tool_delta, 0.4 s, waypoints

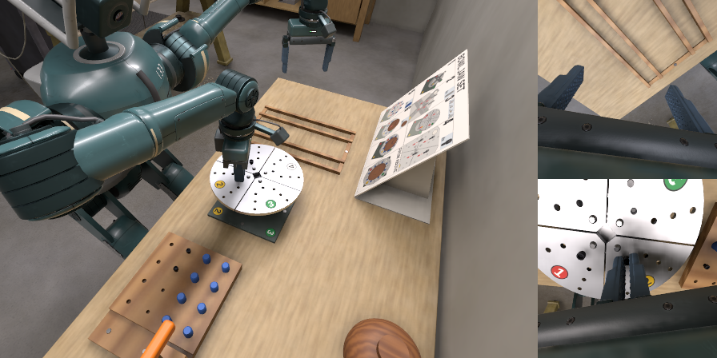R -41 495 455, 0 100 0, -6 0 -100, 8. L 122 414 796, 1 100 1, -99 1 -15, 106. Base. Camera 617, 4 75 67, 100 -5 0

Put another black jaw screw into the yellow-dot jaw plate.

R500500500500500500511 L500500500
